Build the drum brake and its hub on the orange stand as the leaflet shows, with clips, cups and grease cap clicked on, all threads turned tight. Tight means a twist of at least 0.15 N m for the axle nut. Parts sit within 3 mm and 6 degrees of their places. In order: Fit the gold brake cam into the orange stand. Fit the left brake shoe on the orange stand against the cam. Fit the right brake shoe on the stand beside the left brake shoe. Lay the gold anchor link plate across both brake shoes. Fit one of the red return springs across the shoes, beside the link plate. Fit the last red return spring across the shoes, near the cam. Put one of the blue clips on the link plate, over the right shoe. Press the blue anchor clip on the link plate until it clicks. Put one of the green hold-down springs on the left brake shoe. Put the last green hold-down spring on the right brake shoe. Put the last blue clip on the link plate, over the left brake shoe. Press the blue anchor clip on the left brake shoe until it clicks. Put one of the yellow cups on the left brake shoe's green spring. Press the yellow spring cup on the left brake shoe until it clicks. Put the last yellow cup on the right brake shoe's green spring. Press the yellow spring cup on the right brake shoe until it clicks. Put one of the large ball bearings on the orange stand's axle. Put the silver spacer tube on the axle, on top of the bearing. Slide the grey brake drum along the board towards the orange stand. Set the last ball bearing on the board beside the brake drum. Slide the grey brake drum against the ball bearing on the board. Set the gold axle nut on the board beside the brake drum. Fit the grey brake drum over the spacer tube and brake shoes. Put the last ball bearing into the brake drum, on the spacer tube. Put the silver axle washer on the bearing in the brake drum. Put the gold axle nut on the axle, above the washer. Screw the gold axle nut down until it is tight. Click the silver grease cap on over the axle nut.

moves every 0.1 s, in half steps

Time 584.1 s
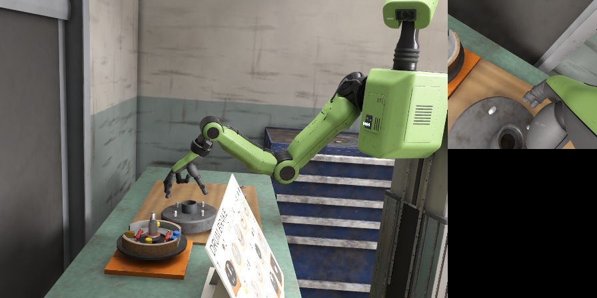C513 R476610570519598497403519515096t516487623i524607624m506608625r490540569e554589590

Ri500497501r500499495
hold
Rr500500499
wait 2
R500496500
R500486500e500486500
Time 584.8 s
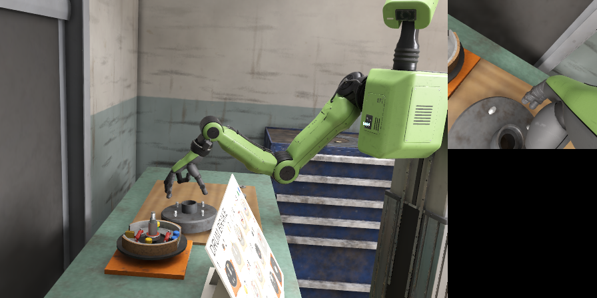C513 R476610570519598497403519515096t516488623i524606624m506606625r490540566e554589590

R500470500e500470500
R500456500e497458499
R502448499e496456500
R500452500e497456499
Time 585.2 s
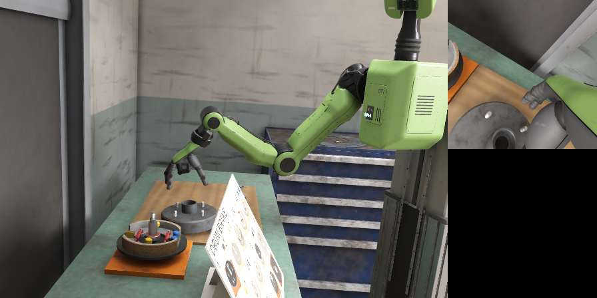C513 R477601570519598497403519515096t516488623i524606624m506606625r490540566e554581589

R500456500e498456501
R500458500e500458500
R500462500e500460500
R500474500e504464500
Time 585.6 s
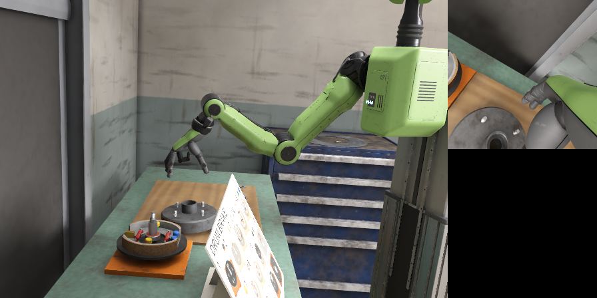C513 R476592570519598497403519515096t516488623i524606624m506606625r490540566e553572589

hold
R502498499
hold
hold
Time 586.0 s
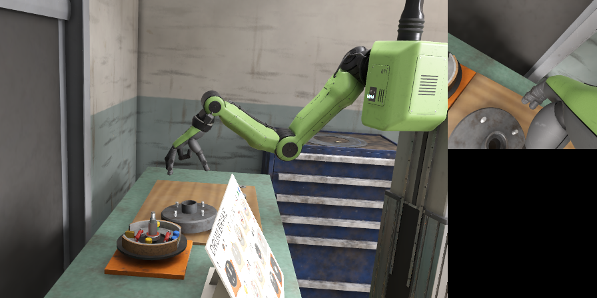C513 R477590570519598497403519515096t516488623i524606624m506606625r490540566e554569590

hold
hold
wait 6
R499504503501500502500
R496528512500496515500
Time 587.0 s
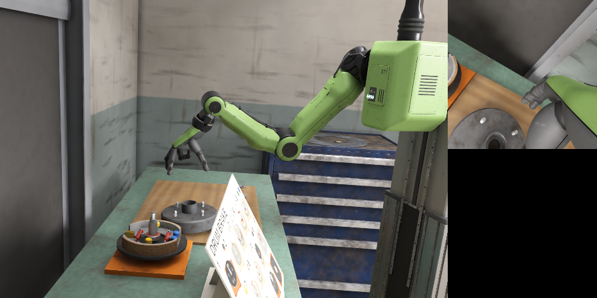C513 R476590570519598497403519514096t516488623i524606624m506606625r490540566e554570590

R496550523501492530500
R504556526500490539500
R511552523500486543500
R519544516500484543500
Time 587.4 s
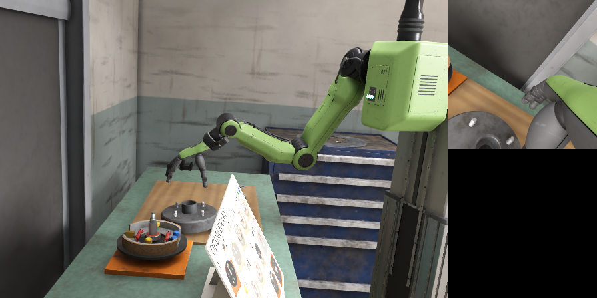C513 R476603576488599498401489505096t516488623i524606624m506606625r490540566e570579599

R526534511499482541500
R535526506496482540500
R544520502496480538500
R552516495496478538500
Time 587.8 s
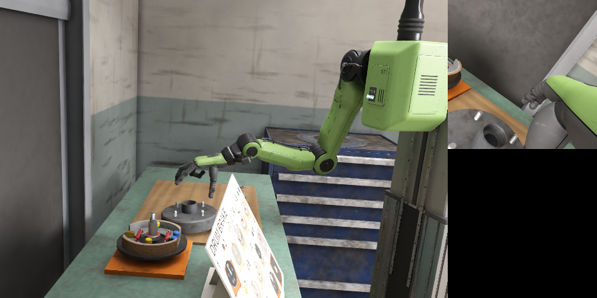C513 R483608577461592492409460491096t516488623i524606624m506606625r490540566e590584610

R556516491495476536500
R549522489494480528500
R539528489495486519500
R520520492495492510500
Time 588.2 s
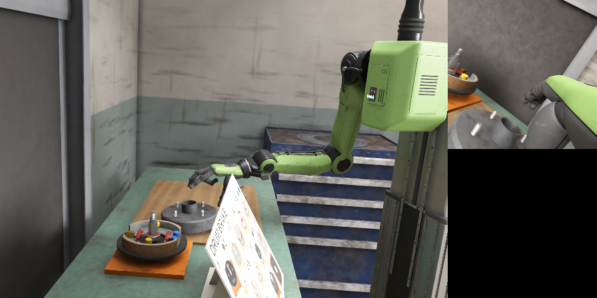C513 R492612575446582483420443482096t516488623i524606624m506606625r490540566e605584615

hold
hold
R500500500500500500500
hold
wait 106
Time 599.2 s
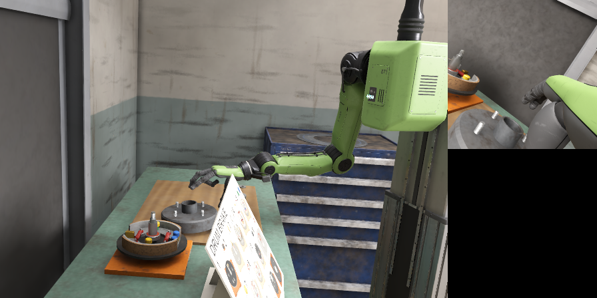C513 R493612574445582482420442482096t516488623i524606624m506606625r490540566e606584616

R502516499
R503530501
R503536501
R502536499
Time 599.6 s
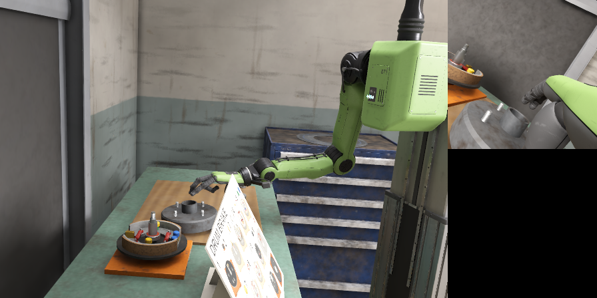C513 R493618575445582482420442482096t516488623i524606624m506606625r490540566e607585614

R502532499
R502524499501500502500
R502518499
R500514500
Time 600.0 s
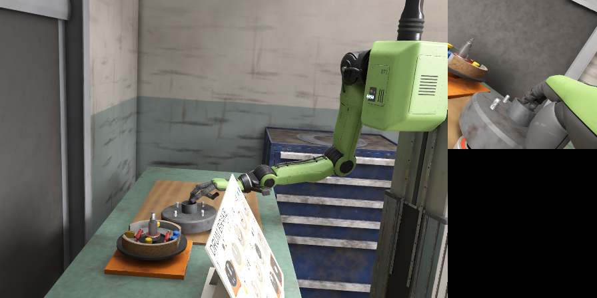C513 R493624574445581482421442481096t516488623i524606624m506606625r490540566e607585612

R499510498
R499508498
R497506499
R495504498
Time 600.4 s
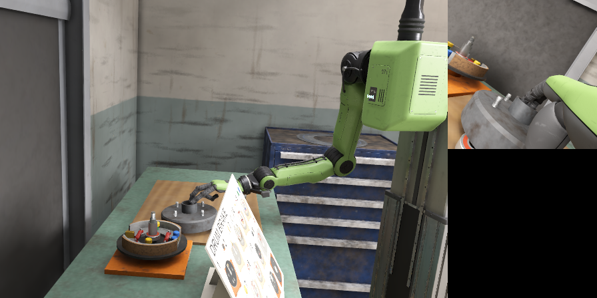C513 R493625574444581482421442481096t515487623i524606624m506606625r490540566e606586612

hold
R496504500t500501500
hold
hold
R498504501500500500500
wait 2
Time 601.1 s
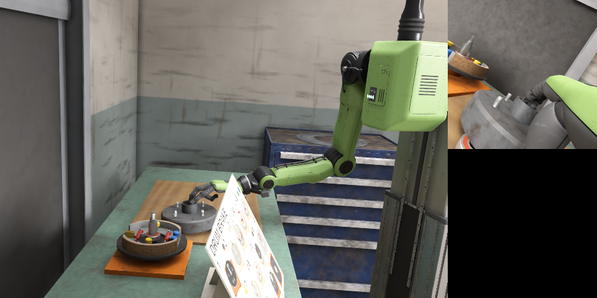C513 R493625574445582483420442481096t515488623i524606624m506606625r490540566e606586611

hold
hold
Rt500502500
Rt500504500
hold
Rt500503501
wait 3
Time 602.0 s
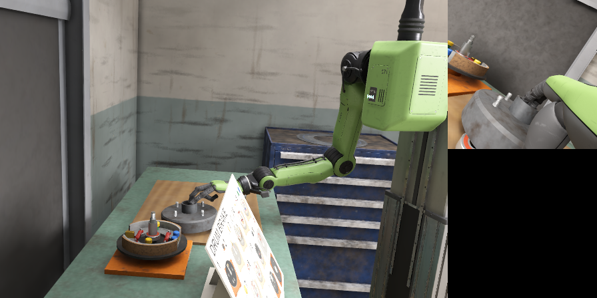C513 R493625574445582483420442481096t515491623i524606624m506606625r490540566e606586611

hold
hold
Rt500501500
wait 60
Rt499501500
hold
hold
hold
hold
hold
hold
hold
hold
hold
hold
hold
hold
hold
Rt500501500
hold
hold
hold
hold
hold
hold
hold
hold
hold
hold
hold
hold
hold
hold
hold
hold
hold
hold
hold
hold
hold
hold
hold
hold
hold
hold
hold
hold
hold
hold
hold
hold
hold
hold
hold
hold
Rt499508503i500491501m500494500
Rt499507502
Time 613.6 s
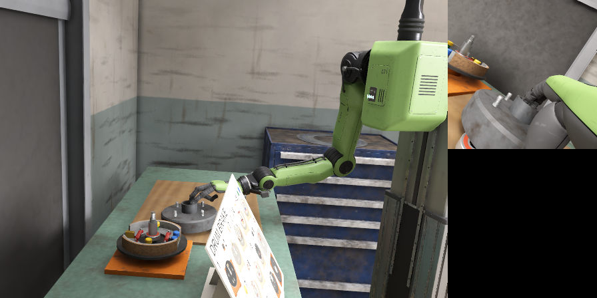C513 R493625574445582483420442481095t515492623i524601625m506603625r490540566e606586611

Ri500493500m500495500
Rt500504501i500500501m500494500
hold
Rm500499500
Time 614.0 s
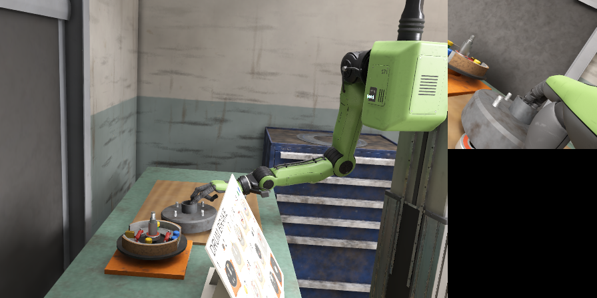C513 R493625574445582483420442481094t515491624i523602625m506598625r490540566e606586611

Rt500518502i500489501m500495500r500500499
Rt500533502i499481502m500488500r500500497
Rt501547498i499475501m500480499
Rr500500497
Rr500500497
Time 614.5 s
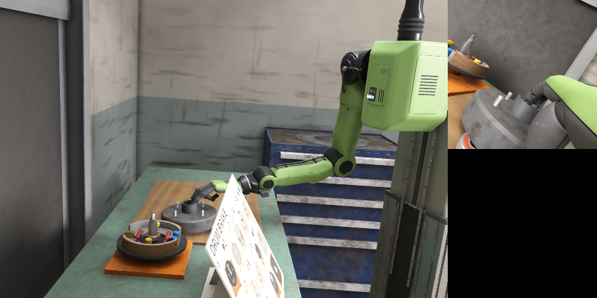C513 R493625574446582483420443482088t515494624i522599625m507594625r490540563e606586611

hold
Rr500500497
hold
Rt503545498r500501497
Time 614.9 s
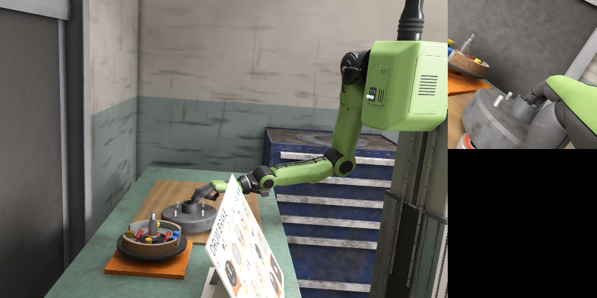C513 R493625574446583483419444482088t515494624i522599625m507595625r490540559e606586611

hold
hold
Ri501476502m498483499r500501499
hold
hold
Rr500501499
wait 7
Rt501525502i501487502m499491500
Rt500502500i500499500m500499500
Rt500499500i500501500m500501500
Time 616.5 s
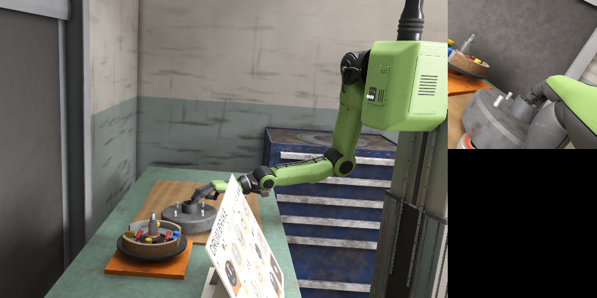C513 R493625574446582483420444482090t515493624i522600625m507595626r490543556e606586611

Rt500498500i500502500m500502500
R496500501t500498500i500501501m500503500
Rt500496499i500503500m500510500r500499502
Rt500496499i501504499m499510500r500499505
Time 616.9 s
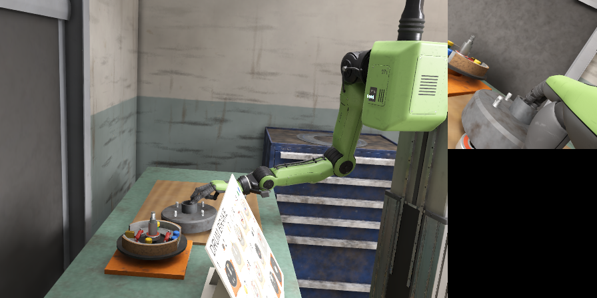C513 R493625574445582483420442481096t515491624i522603625m507601626r490542556e606586611

Rt500496498i501503499m499506499r500497506
Rt500496499r500498506
Rr500499505
hold
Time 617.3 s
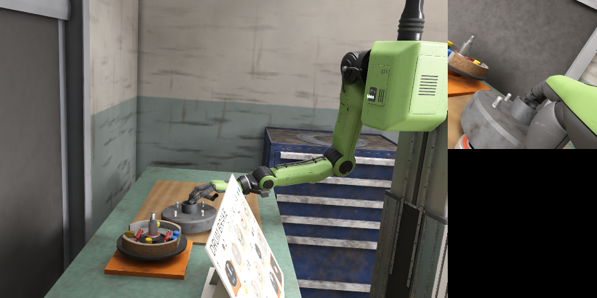C513 R492625574445582483421442481096t516489623i523606624m506607625r490540564e606586611

Rt499496498
Rr500500501
hold
hold
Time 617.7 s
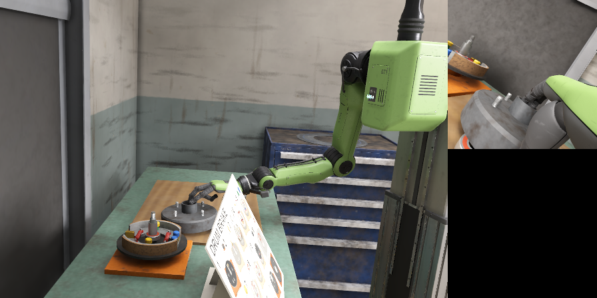C513 R492625574445582483421442481096t515487622i523606624m506607625r490540566e606586611

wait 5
Rt499499500
hold
hold
hold
Rt500499499
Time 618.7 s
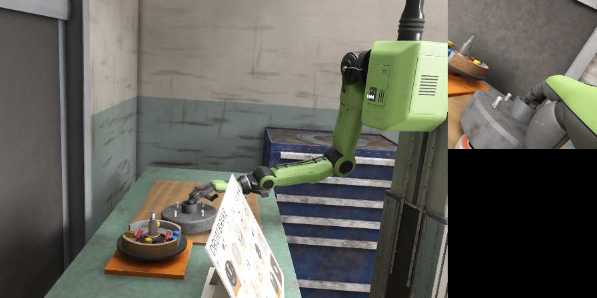C513 R492625574445582483420442482096t515487623i523606624m506607625r490540566e606586611

hold
Rt500498499
Rt499497498
Rt499495498
Rt499495498
hold
Rt500498498
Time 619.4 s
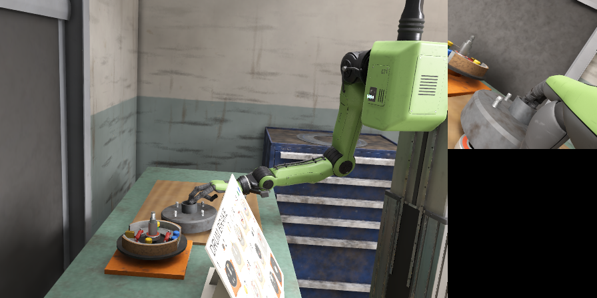C513 R492625574445582483420442481096t515485622i523606624m506607625r490540566e606586611

Rt500498498
Rt500499499
Rt500499500
hold
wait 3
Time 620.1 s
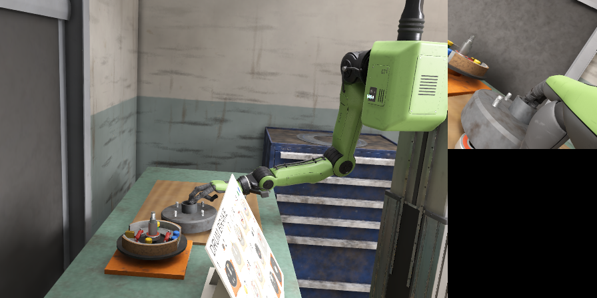C513 R492625574445582483420442481096t514484620i523606624m506607625r490540566e606586611

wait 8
Rt501499500
hold
Rt501500500
hold
hold
R503490501
R505478502499500503500
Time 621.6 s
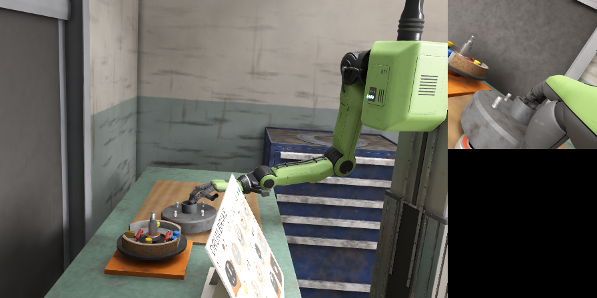C513 R493624574445582482420442481096t515484621i523606624m506607625r490540566e606586612

R503466503t500502501
R501456504t500503502
R501444502500500500500t500503502
R503438501t500502501
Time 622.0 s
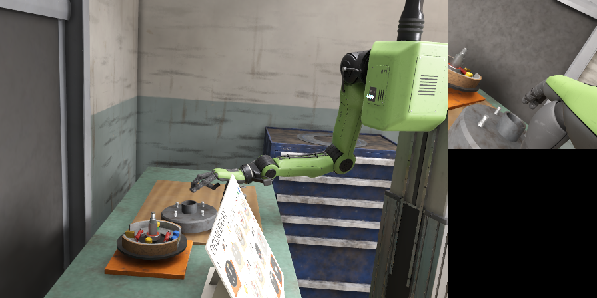C513 R494613575445581482421442481096t515487623i523606624m506607625r490540566e607584616

R505436502
R506444504
R503466503
hold
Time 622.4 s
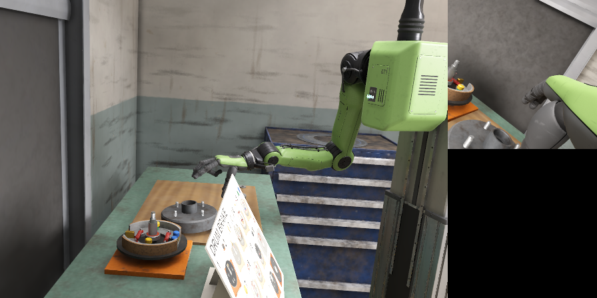C513 R495604575445581482421442482096t515488623i523606624m506607625r490540566e607583620

hold
hold
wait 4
B500500496
B500500484
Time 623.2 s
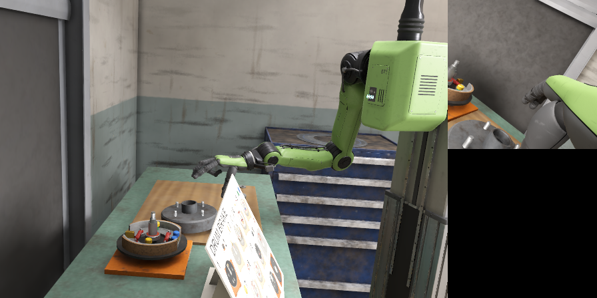C513 R494604576444581482421442482096t515488623i523606624m506607625r490540566e607583620

B500500466
R501498504 B500500451
B500500445
B500500449
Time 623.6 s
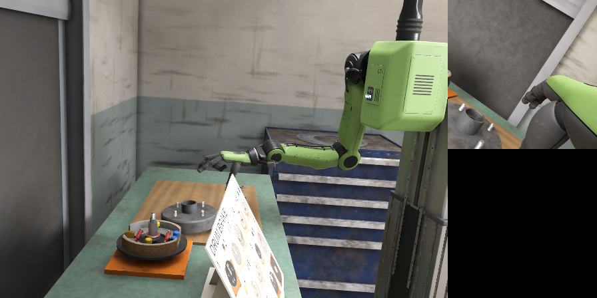C513 R499603595443581490419442492096t515488623i523606624m506607625r490540566e616583624

B500500461
B500500480
R499500496
hold
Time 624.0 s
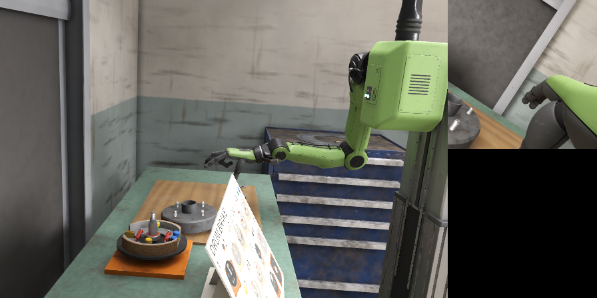C513 R502603605442581494419442498096t515488623i523606624m506607625r490540566e621583626

hold
R499500498
hold
hold
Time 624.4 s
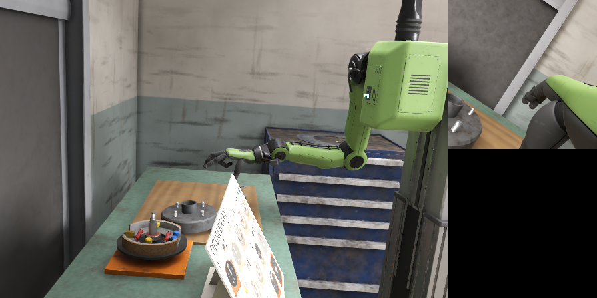C513 R502604604442581494419442498096t515488623i523606624m506607625r490540566e621583625

hold
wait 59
Rm500497501
Ri497500500m499481498
Ri494500500m499452483
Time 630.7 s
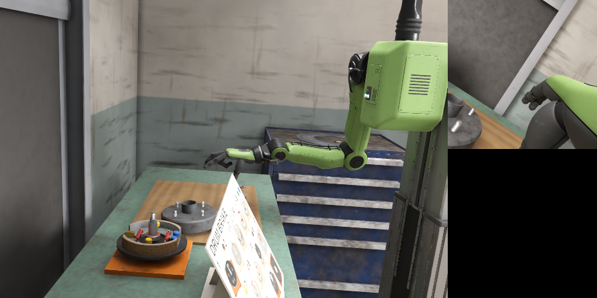C513 R502604604442581494419442498096t515488623i523606624m506600625r490540566e621583625

Ri493499500m500445459
Ri495499500m501462455
Rm501486469
hold
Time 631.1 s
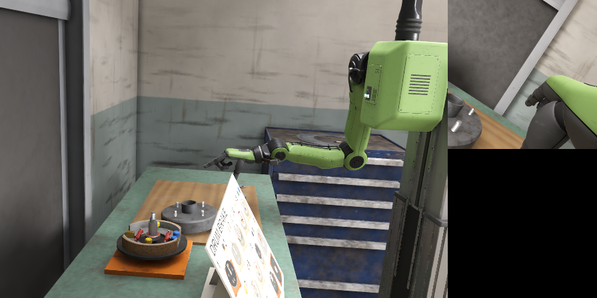C513 R502604604442581494419442498072t515488623i515606624m506544578r490540566e621583625

hold
R499516524495510487500t500505502i500499501
R499532548489522472500t500514502i500491502
R502540566486530465500t500514501i500488501
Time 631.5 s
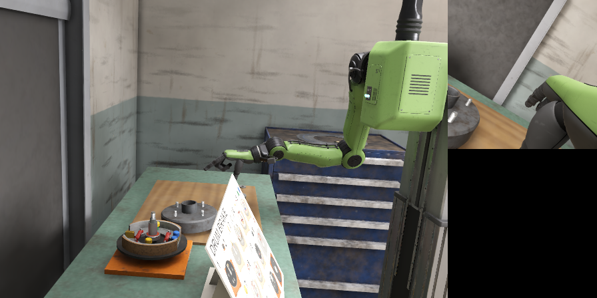C513 R502606607447585494415447504068t515491624i515604624m506543575r490540566e619582628

R506538575488536464500t500510500i500485501
R508532581489542466500t500508499i500488500
R513526583489546468500t500511500i500488500
R516520584493548471500t500512500i500489500
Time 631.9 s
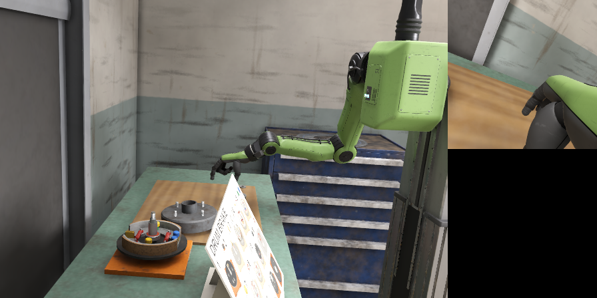C513 R505615626473596497411476538041t515508624i515584626m506543575r490540566e613579635

R521514586494548474500t500511500i500488500
R526508587496550478500t500509500i500490500
R530506587498552479500t500508500i500495500
R533504590501554480500t500502500i500497500
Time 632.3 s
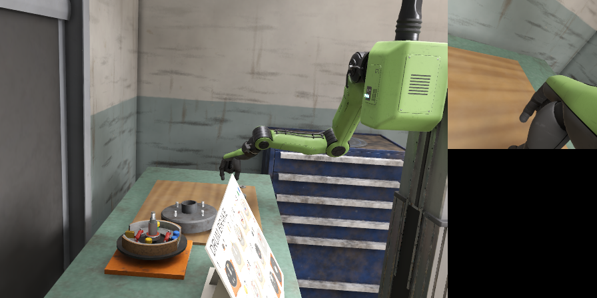C513 R511618644489599500428492569022t515521625i515572626m506543575r490540566e608575641

R534504587502550484500t500499500
R532516569504536488500t500504499i500493499m500500499r500500499
R524524551503520492500t500501500i499499500r500501500
R513516527t500502500
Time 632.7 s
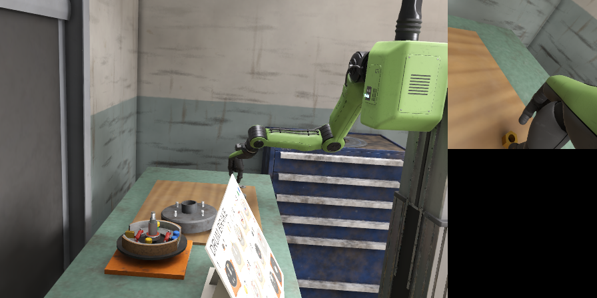C513 R518622659499600503450497586017t515523624i515568625m506543574r490540565e606572645

R506504509502502499500i500502500m500500501r500500501
hold
R500498500
hold
hold
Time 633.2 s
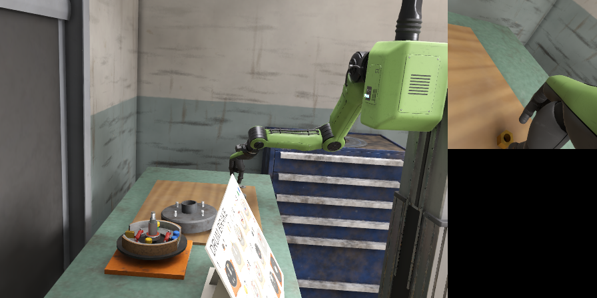C513 R519622661499600504451496587018t515523624i515570625m506543575r490540566e606571645

R496526501497498499500
R494550502496496500500
R496548501496496500500
R498532501496498500500
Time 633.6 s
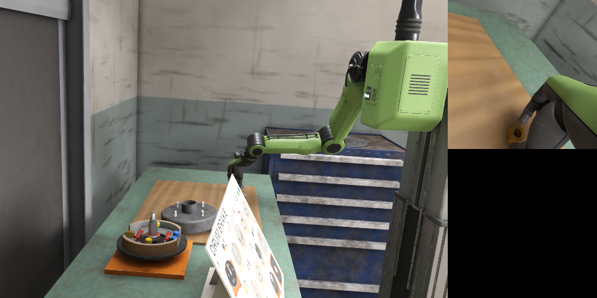C513 R518631661500600501449499586018t515523624i515570625m506543575r490540566e605573643

R500516500
hold
hold
R500500500t500505500i500497500
Ri500496500
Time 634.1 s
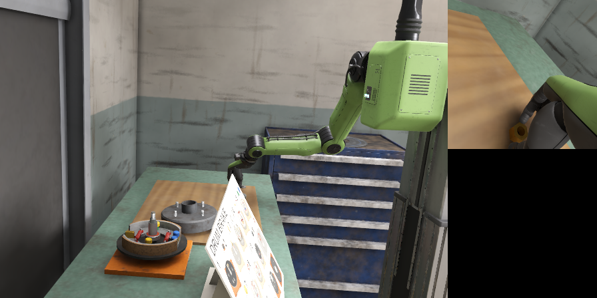C513 R518632661500600500449500586017t515525624i516569625m506543575r490540566e605573642

Rt500505500i500496500
Rt500505500i500496500
Ri500496500
Rt500503500i500495500
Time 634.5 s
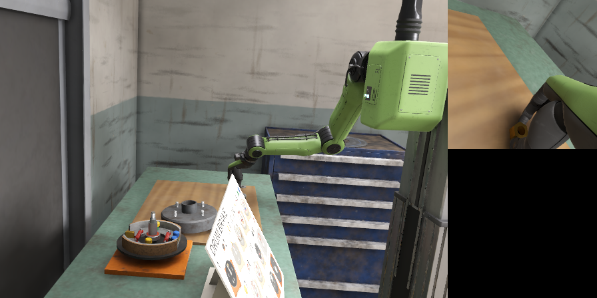C513 R518632661500600500449500586009t515530625i516565626m506543575r490540566e605573642

Rt500504499i500496499m500501499r500500499
Rt501510497i501490497m500500497r500500497
Rt501516495i502485495m500500497
Rt501516495i502485495m500500497r500500497
Rm500500497r500500497
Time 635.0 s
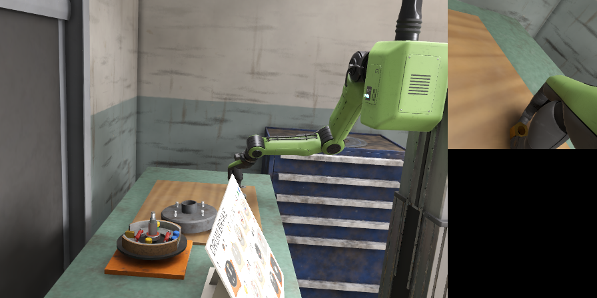C513 R518632661500600500449500586007t515532624i515563625m506544571r490540563e605573642

Rm500500497r500500497
Rm500500497r500500497
R500496500
R499480498502504499500i503485495m500500497r500501497
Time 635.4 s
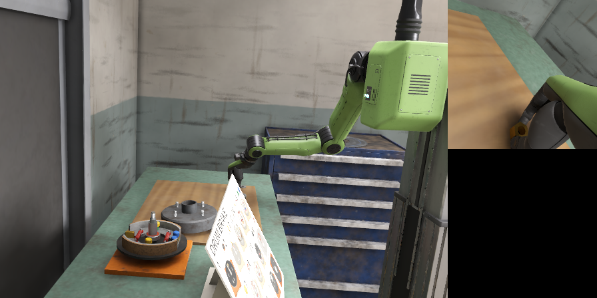C513 R518632661500600500449500586007t515532624i515563625m506544568r490540559e605573642

R499462492502506499500
R491448461499498498500m500500497r500501498
R484446427497484497500
R480460400496464495500m500501498r500501499
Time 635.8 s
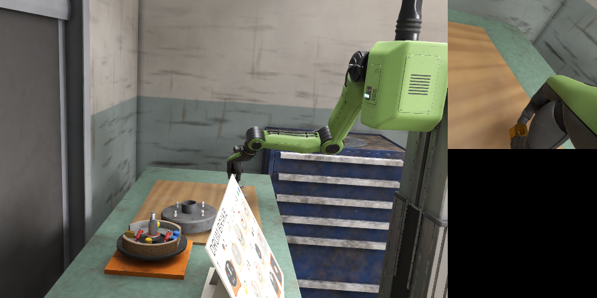C513 R516622653501600500446501584007t515532624i516563625m506544564r490542557e604574641

R481476387497452497500
R483484386498446501500
R484486394499446503500
R488488415501456504500
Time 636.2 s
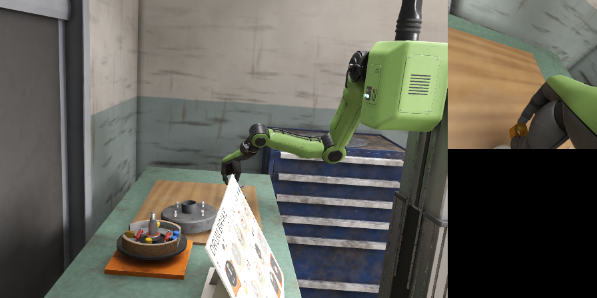C513 R512618630502600500418502558007t515532624i516563625m506545563r490542556e604580631

R490490437501468504500
R494496464501482502500
Rt502516495m500500499r500501499
R499500496498500501500
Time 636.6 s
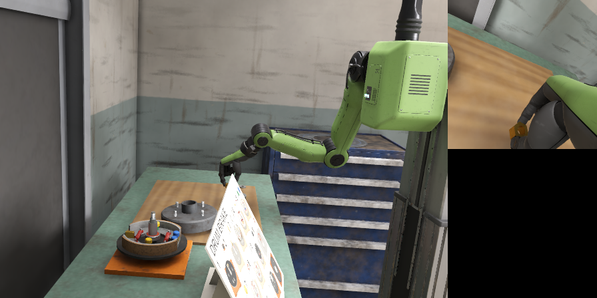C513 R511616621500600501410500544007t515532624i516563625m506545563r490542556e604582626

hold
B500500501
B500500511
B500500529
